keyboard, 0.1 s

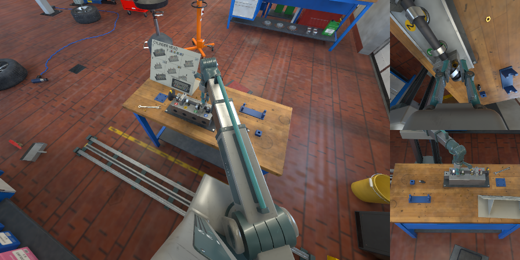R 64 615 578, 0 100 0, 78 0 62, 21. Base. Head 27 60. Camera 777, 0 87 50, 100 0 0

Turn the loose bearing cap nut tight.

> q1
